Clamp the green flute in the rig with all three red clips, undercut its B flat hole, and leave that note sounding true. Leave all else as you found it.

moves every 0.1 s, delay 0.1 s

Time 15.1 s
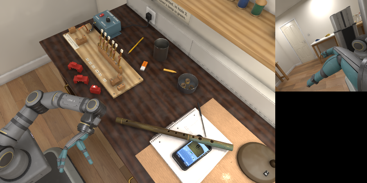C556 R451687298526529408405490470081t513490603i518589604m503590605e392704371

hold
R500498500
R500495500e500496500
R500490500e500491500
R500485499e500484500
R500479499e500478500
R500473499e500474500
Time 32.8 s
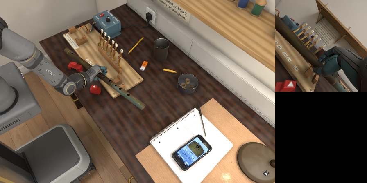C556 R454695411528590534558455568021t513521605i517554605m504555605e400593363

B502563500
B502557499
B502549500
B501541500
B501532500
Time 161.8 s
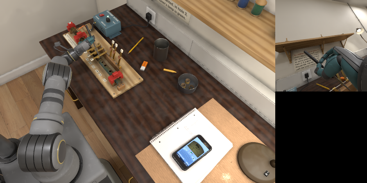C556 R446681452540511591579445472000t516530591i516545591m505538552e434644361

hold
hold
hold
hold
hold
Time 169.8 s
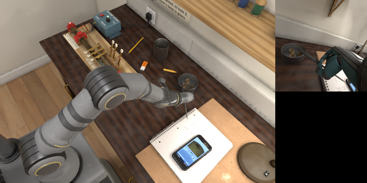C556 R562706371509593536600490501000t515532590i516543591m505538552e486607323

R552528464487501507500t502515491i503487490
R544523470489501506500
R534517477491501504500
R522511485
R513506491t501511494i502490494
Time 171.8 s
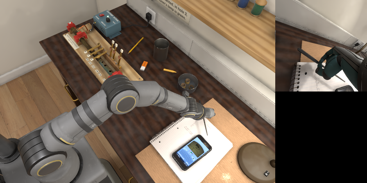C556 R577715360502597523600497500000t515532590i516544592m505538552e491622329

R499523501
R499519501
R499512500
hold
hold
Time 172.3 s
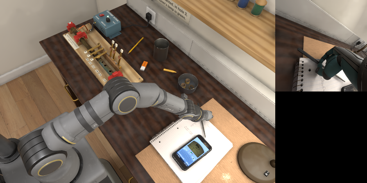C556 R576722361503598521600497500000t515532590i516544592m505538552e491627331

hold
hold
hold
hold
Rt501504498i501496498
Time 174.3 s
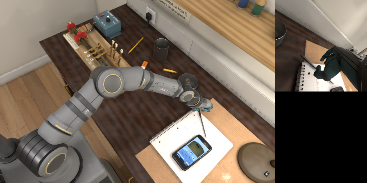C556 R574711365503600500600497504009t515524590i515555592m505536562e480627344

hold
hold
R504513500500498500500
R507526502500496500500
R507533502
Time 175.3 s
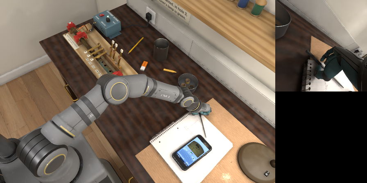C556 R576722366503600500600497508009t514524590i515555592m505536562e484636343

Rt500500501
hold
hold
hold
hold
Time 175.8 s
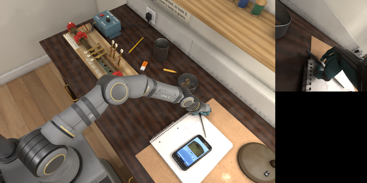C556 R576722366503600500600497508009t514524590i515555592m505536562e484636342

Ri500499500
Rt500504501i500495500
hold
Ri500495500
R500502499i501495500
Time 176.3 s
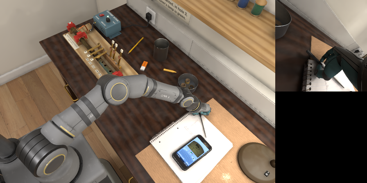C556 R576722366503600500600497508004t514527590i515550592m505536562e484636342

Rt501502500i501495500
Ri501495500
R500502499500500500500t500503500i500497500
Rt500500499i500498499
Rt500502498i500497498m500500498
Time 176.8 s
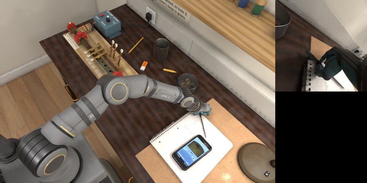C556 R576722366504600500600496508001t515528590i516546592m505536562e484636342

Rm500500497
Rt501504499i501496499
Rm500500497
hold
hold
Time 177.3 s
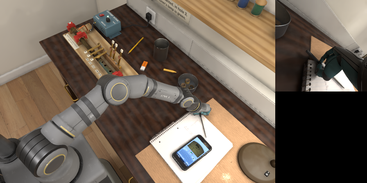C556 R576722366504600500600496508000t515529590i516546591m506537558e484636342

R499496499m500500498
R499489499m500500499
R499480499t500503499
R500474500t500504499i500496498m500500501
R500476500t500505498i500495497
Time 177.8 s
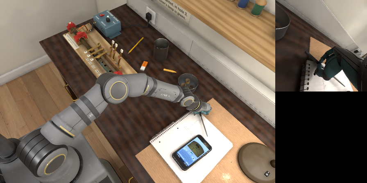C556 R576718366503600500600496508000t515529590i516545592m506537557e483632342

R500483500
Rt500506497i501494497
hold
Rt501508497i502493496m500500499
Rt501508496i502492495
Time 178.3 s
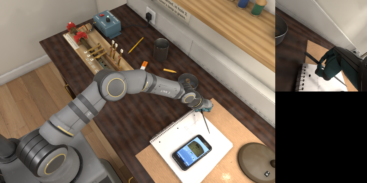C556 R576714366503600500600497508000t514530590i516545592m506537558e482630342

hold
Rt501509495i499491494
R498499501
R487495507504500498500t502511495i498490494m500501499
R473490515507500496500
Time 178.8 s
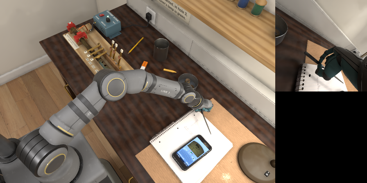C556 R575714366504600500600496508000t514530590i516545592m506537557e482629343

R455484522512500495500t503512494i502488493m500500498
R442480527514499493500
R434478529516499493500t503513493i503487491m500500499
R430477529517499493500
R429476528517499493500t502514492i503487490m500501499e468454487
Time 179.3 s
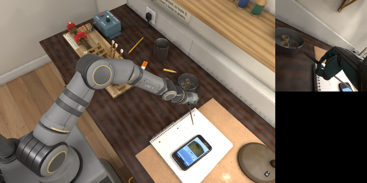C556 R554706377513597520599486506000t515530591i516544592m506537555e471612343

R428476527517500493500e469459486
R428476527517500492500t502515491i503486489m500500499e468465487
R428476527517500492500e468471490
R429476527517499492500e467476492
R429476527517499492500
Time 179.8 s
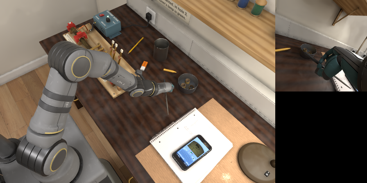C556 R527697388522588541597475502000t515530591i516544592m506537554e459599339

R430477528518499492500
R430477529518499492500
R430478530518499493500
R430479531517499493500
R431480532517500492500
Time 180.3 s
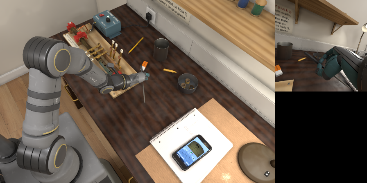C556 R501688399529574560594465497000t515530591i516544592m506537553e447594338

R431481534517500492500
R432482535517500492500
R432483538518499492500
R434484540518499492500
R435486543518499492500
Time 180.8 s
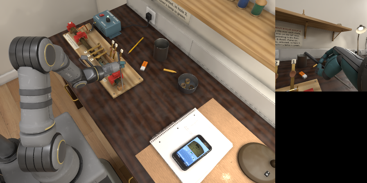C556 R478681412536558573590458489000t515530591i516544592m506537553e437598342

R438488546518500492500
R440491549518500492500
R444495554517500492500
R448499558517499492500
R456503561517499492500
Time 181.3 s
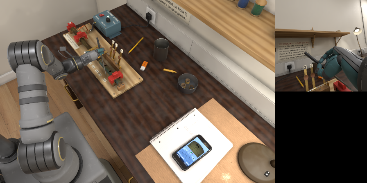C556 R456677431541536584586453479000t515530591i516544592m506537553e427612352

R465507561516499492500
R476509554514499493500
R485509544511499495500
R492507530508499497500
R497504518505499498500
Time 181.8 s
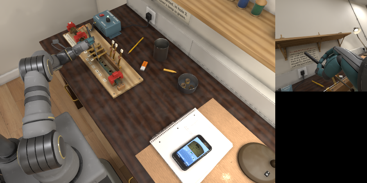C556 R446680451543517589582450470000t515530591i516544592m506537553e422636358

R499502509
hold
hold
hold
hold
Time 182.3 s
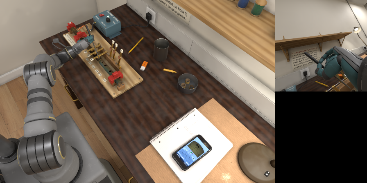C556 R445680453542516589581450470000t515530591i516544592m506537553e422640359

hold
hold
R502499499
hold
hold
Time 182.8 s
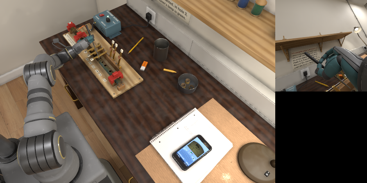C556 R445680453542516589581450470000t515530591i516544592m506537553e422640359

hold
hold
hold
hold
hold
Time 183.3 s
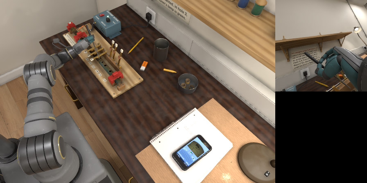C556 R446680453542516589581450470000t515530591i516544592m506537553e422640359

hold
hold
R501500499501499499500
R502502497502498498500
R502504496503498497500
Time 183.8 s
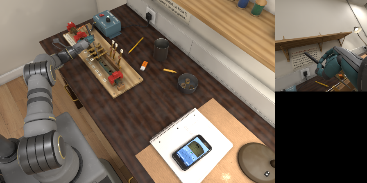C556 R446681453542515590581450470000t515530591i516544592m506537553e422640359

R502506495504497497500
R502506495503497497500
R503506495
R504506495501499499500
R505506496
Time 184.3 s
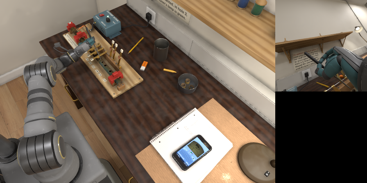C556 R446683451539511591580448471000t515530591i516544592m506537553e422641359

R505505497
R505505497
R504504497
R504504497
R503504497
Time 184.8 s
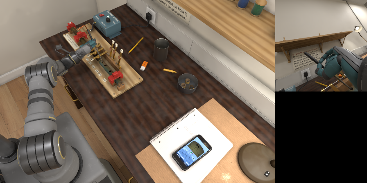C556 R448685450539510591580448471000t515530591i516544592m506537553e422642359

R503505497
R503506497
R503506497
R502506498499500499500
hold
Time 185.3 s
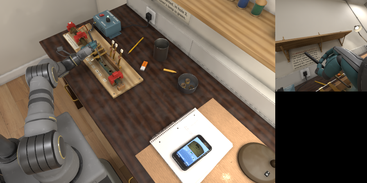C556 R448687449539510591580448471000t515530591i516544592m506537553e422643359

R501503499
hold
hold
hold
R501501499499500500500
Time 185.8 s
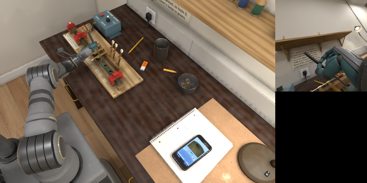C556 R448688449539511591580447472000t515530591i516544592m506537553e422644359

R501502499498499499500
R501505500498497498500e497500498
R501506500497494498500
R501509500497490498500
R501509500497488498500
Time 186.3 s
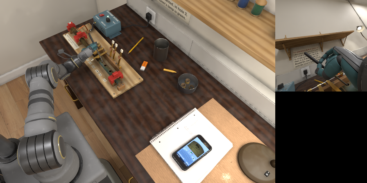C556 R448690449535513593580445477000t515530591i516544592m506537553e422643359

R501509501497486499500
R501509501497485500500
R501507502497486500500
R500506502497488500500
R500504502497492500500
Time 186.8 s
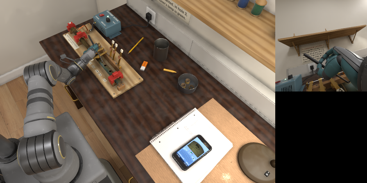C556 R447693450518516597582443495000t515530591i516545592m506537553e422640359

hold
hold
hold
hold
R497493505
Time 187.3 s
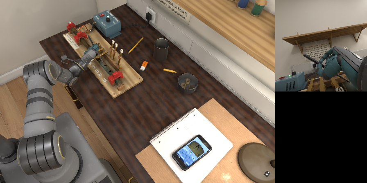C556 R447694450515518597582443498000t515530591i516545592m506537553e422639359

R495489508
R501498500
R508510491
R503503497
R496491508
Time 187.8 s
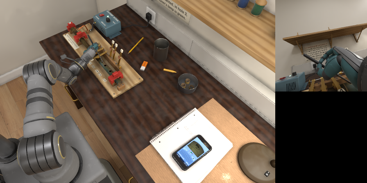C556 R448694450515518597582443498000t515530591i516545592m506537553e422639359

R498495504
R505506493
R503503496
R496492506
R499496503
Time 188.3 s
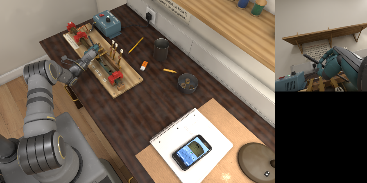C556 R447693451515518597582443498000t515530591i516545592m506537553e422639359

R505507494
R503503497
R496492507i503485488m500500499
R499495503e497499499
R506507493e497503499
